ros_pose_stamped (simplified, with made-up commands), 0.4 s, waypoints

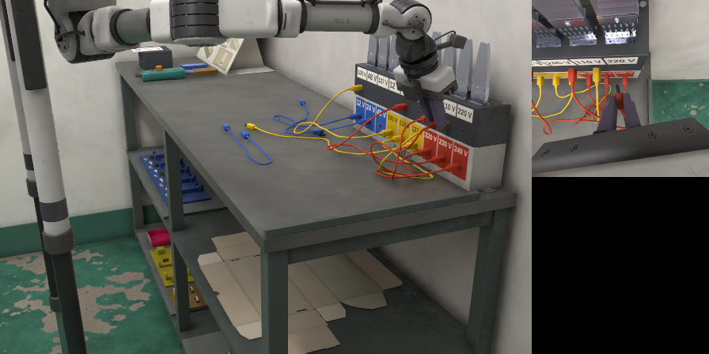R 818 -404 145, 43 7 -90, 14 -99 -1, 13. Base. Camera 22 -1338 489, 39 85 -36, 91 -42 -1
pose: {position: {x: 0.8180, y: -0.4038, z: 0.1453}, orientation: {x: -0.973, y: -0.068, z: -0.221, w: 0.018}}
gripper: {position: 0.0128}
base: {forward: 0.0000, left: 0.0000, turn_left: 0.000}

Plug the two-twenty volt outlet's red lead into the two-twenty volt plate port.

pose: {position: {x: 0.8405, y: -0.4065, z: 0.1238}, orientation: {x: -0.974, y: 0.037, z: -0.223, w: -0.006}}
gripper: {position: 0.0000}
